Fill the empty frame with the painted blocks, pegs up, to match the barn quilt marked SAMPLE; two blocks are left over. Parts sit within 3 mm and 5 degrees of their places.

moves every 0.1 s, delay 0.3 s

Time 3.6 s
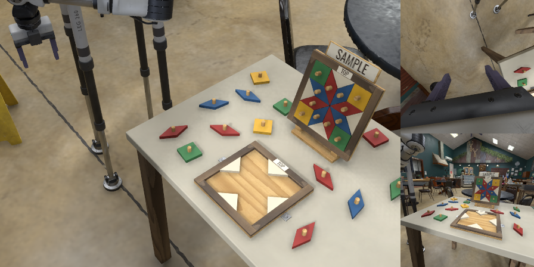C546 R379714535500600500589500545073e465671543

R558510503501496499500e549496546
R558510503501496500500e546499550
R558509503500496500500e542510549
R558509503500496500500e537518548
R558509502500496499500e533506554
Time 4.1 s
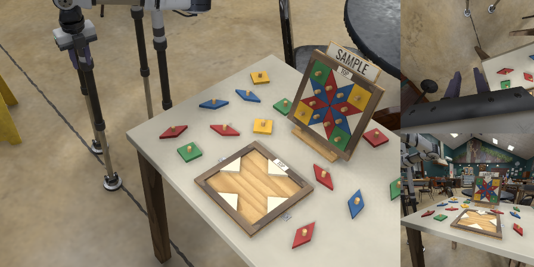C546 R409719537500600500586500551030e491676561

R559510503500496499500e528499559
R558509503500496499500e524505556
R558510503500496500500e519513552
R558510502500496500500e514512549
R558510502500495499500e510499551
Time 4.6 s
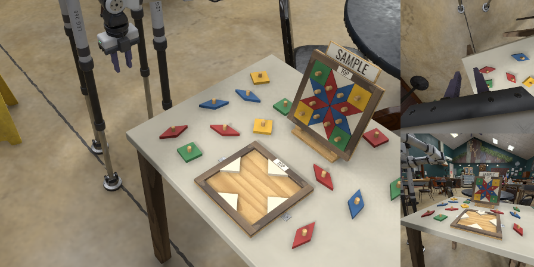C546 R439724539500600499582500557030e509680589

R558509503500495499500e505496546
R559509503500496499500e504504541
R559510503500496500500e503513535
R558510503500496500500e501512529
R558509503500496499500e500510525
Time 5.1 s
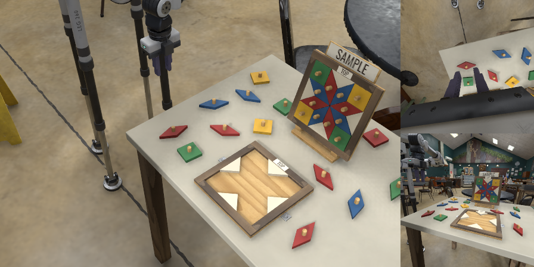C546 R469729542500600500577500563030e516683616

R558509502500496499500e500509521
R558510502500496499500e499507515
R558510503500496499500e499506513
R558509503500496499500e499506511
R557510506500496500500e499505510
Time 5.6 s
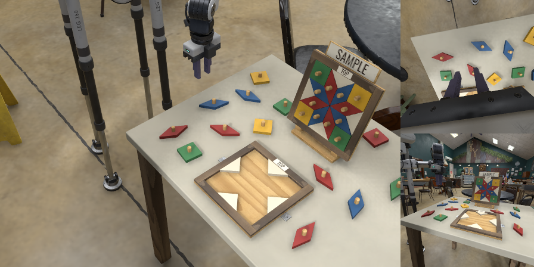C546 R499734544500600500573500569030e516689631

R555514512500496500500
R548517523500496499500
R538521535500496499500
R529523544499496499500e492512538
R522524548500495500500e488510543
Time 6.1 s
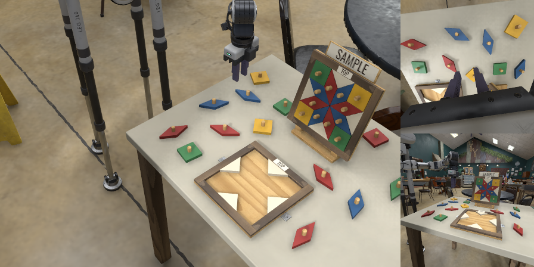C546 R528740549499600500568500574030e515692637

R518524550500496500500
R517525550500496500500
R517525549500496499500
R516528549500496500500e482511534
R515527544500496500500e483509529
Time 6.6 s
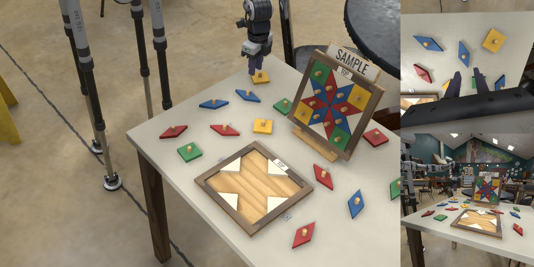C546 R540753573500600500562500578030e510699655

R513523535500497500500e485510523
R508517522
R503511510501499500500
R500506502
R500503499
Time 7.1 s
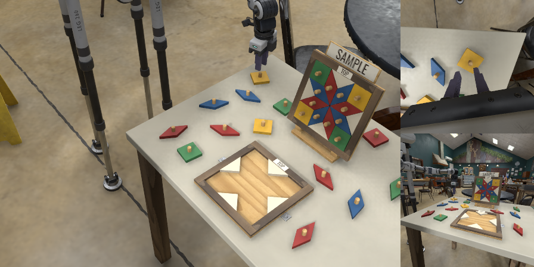C546 R547765595500600499557501582030e501705671

R500502499
hold
hold
R500501500
R499507501
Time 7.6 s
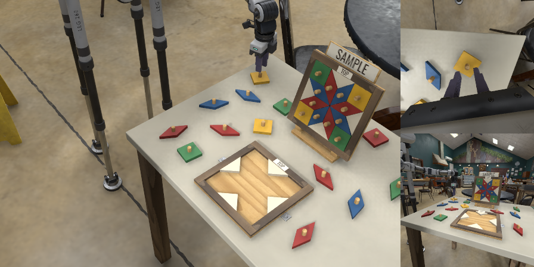C546 R548768596500600500557500582030e500707672

R499514501
R499518501
R500517501
R500512501
R500507501
hold
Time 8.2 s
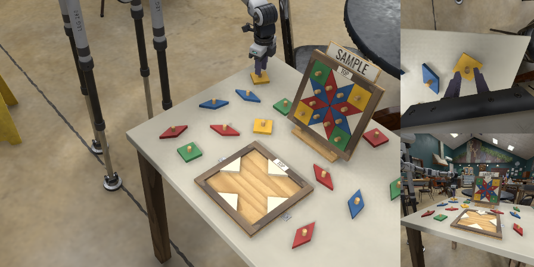C546 R547773596500600500557500582030e500710672

hold
R500500500500500500470
hold
hold
hold
hold
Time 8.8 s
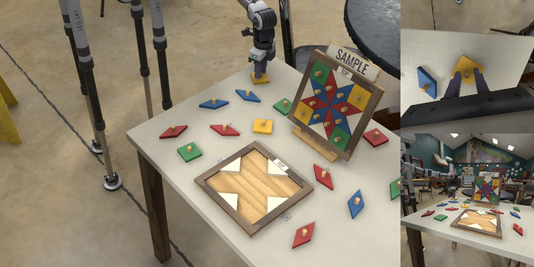C546 R547776596500600500557500582030e499712672

hold
R500498500
R500488500
R499476498e502486501
R496466488500498500500e506480496
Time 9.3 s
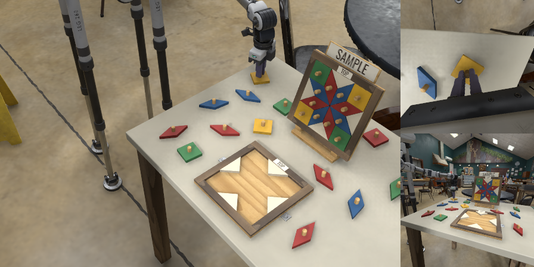C546 R547776596500600500557500582011e499712672

R492464475500496500500
R486475460500494500500
R483489451500493500500
R481498446500494500500
R482500445500494500500e518500459
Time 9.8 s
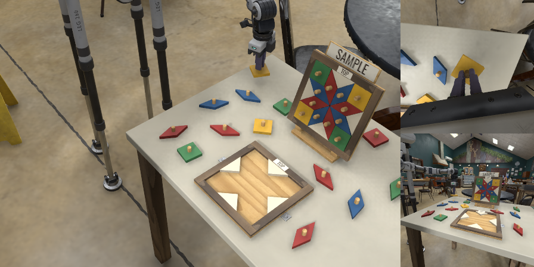C546 R545762590500600500553500585011e502705670

R481500445499494500500e516498458
R481500445499493500500
R481500445500494500500
R481500445500494500500
R481500445499494500500e507499450
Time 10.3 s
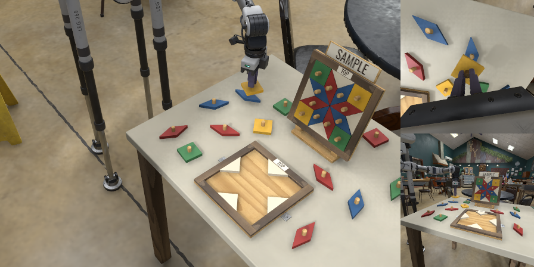C546 R536761562500600500543500590011e512705651

R481500446499494500500
R482500446500494500500
R482499445500493500500
R481500445499493500500e494499447
R481500446499494500500e491497448
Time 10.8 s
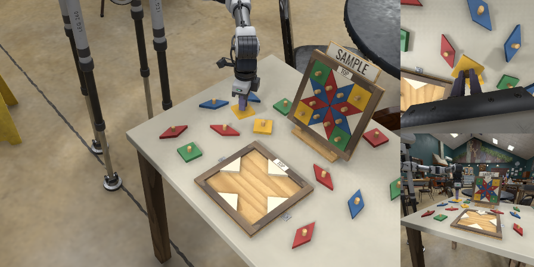C546 R527761533500600500533500594011e517705625

R481500446499494499500e488495448
R481500445499494499500
R482499445500494500500
R482500446500494500500
R482502446499494499500
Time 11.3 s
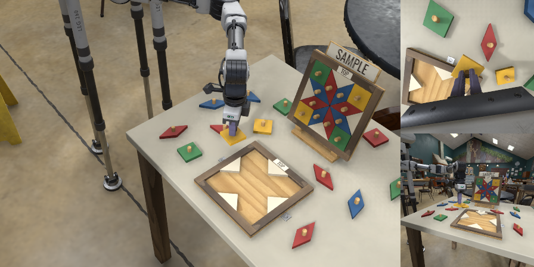C546 R518761505500600500522500598011e514704597

R483504449499494499500
R487509460499495500500
R492514474e479502474
R497514488
R500509496
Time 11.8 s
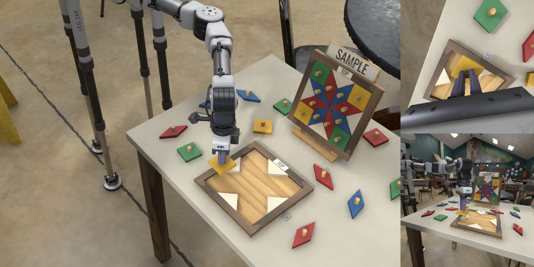C546 R510762477500600501511499599011e500704569

R501506500
R501503500
R500502500
hold
hold
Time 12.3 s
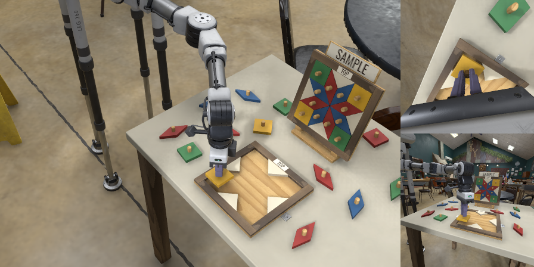C546 R508768473500600500510500600011e495706562

hold
R500504500
R499508500
R499510500
R500508499
R500508500
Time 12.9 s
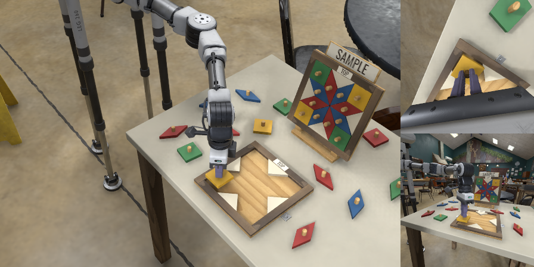C546 R508769473500600500510500600011e495706562

R500508500
R499507500
R497505500
hold
hold
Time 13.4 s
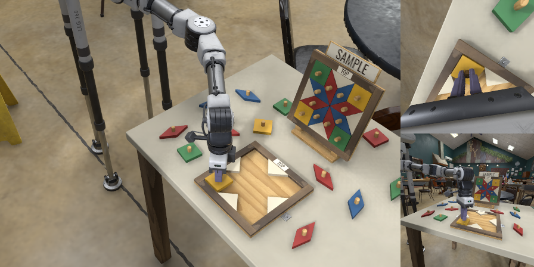C546 R508773473500600500510500600011e494709562

R499501500500500500500
hold
hold
R499501500500500500519
hold
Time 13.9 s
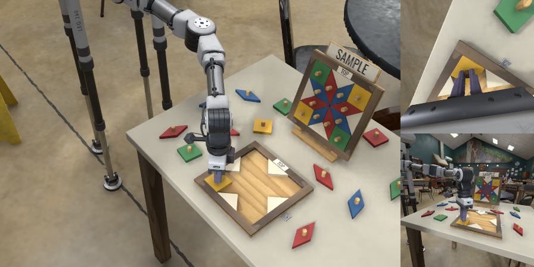C546 R508774473500600500510500600011e494709562

hold
hold
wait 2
R501497501
R501488501500499501500
R502478504500497501500
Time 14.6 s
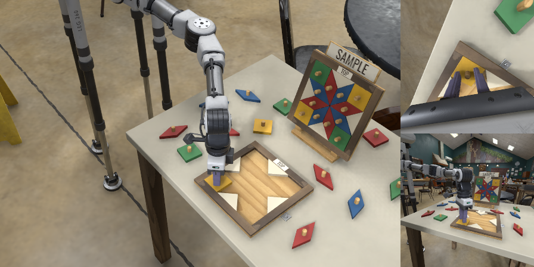C546 R507775472501600500510500600030e494709562

R509476518500491503500e518488519
R517481535501485504500
R524489546500482506500
R525495548500481506500
R526500549500481506500
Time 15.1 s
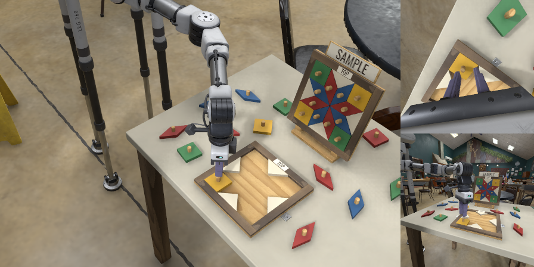C546 R510767477498600500501500600030e497706565

R525500549499481506500e522507552
R526500549499481506500
R526500548499481506500
R525501548498481506500
R525500548498481505500e507510553
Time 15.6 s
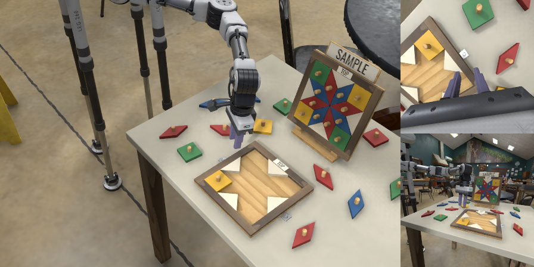C546 R522764502489599496468501595030e511709591

R526499548497481505500e505505552
R526500547497481505500
R527500547497481505500
R529500545497481504500
R533499543496481504500
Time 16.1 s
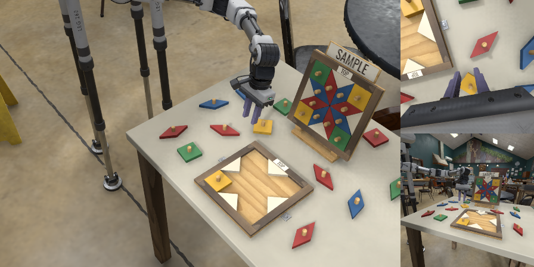C546 R534764527483598486438501578030e516713618

R537500539496481504500e493506533
R543502532496481503500e495502523
R546503526496482502500e497501513
R542505520496484502500e498503506
R533506516497487502500e498504503
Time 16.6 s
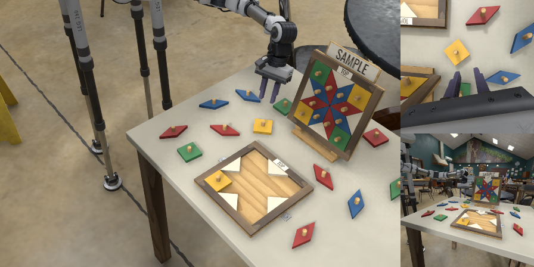C546 R551764550483595473415500553030e513718640

R519508509498493501500e499504500
R507507503
R501505499
R499503499
R500502500
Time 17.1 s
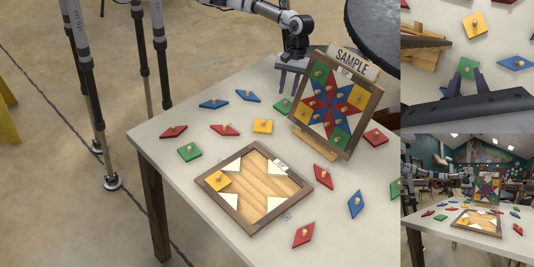C546 R567767558487593465406499534030e511719643

hold
R500500500
hold
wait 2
R499506498
R498512496
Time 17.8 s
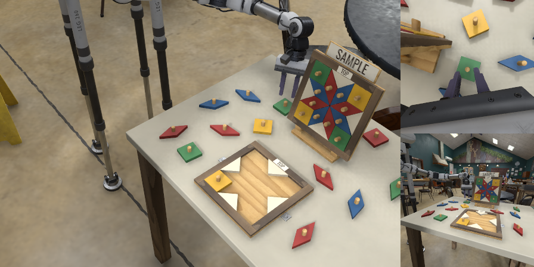C546 R567769558487593465406500534030e511720643

R497515494
R498514495
R498510496
R499506498500499500500
hold
hold
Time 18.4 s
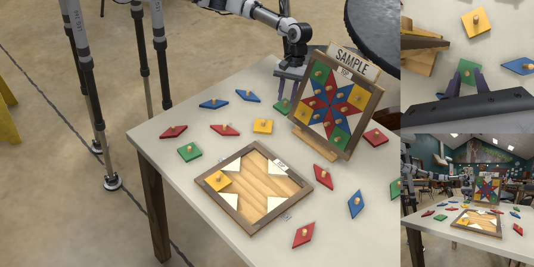C546 R566774556487593465406500534030e511723642

hold
R500500500500500500470
hold
hold
hold
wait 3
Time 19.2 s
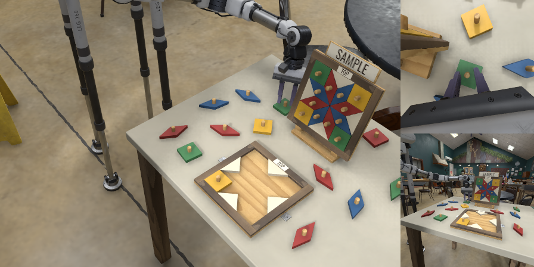C546 R565775555488593465406500533024e511724641

hold
R500494500
R500482500
R495470495e504483503
R485463487
R473469477
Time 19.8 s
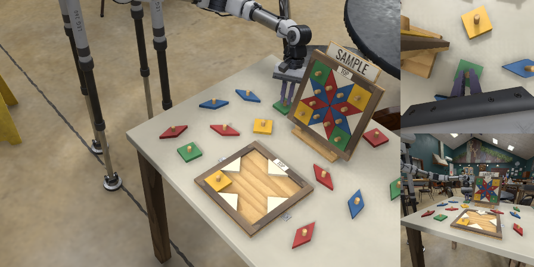C546 R565774555487593465406500533011e511724641

R462483468
R458495461e502502488
R458499458e503501482
R463499455e504499475
R470500450e504500466
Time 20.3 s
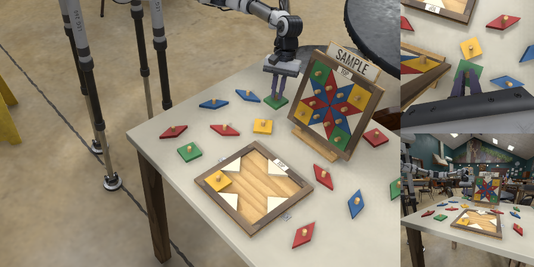C546 R554760545488593465406500533011e512718641

R478501446500501500500e504497457
R485500443e502495451
R489500442e499493449
R491502443e496493447
R493506451e494495453
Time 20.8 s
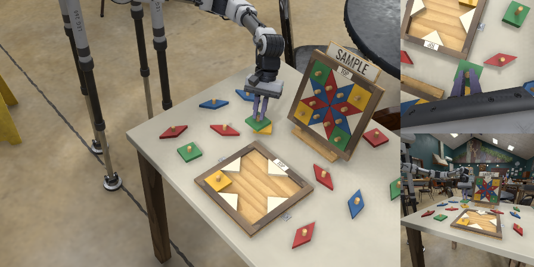C546 R539760519487593465406500534011e515718626

R495512464
R498514480
R500512492
R501507498
R501504500
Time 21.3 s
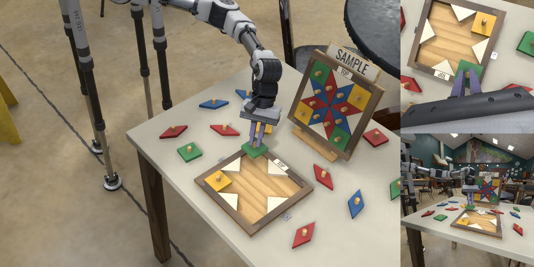C546 R535764495487593465406500534011e513715601

hold
R500501501
hold
hold
hold
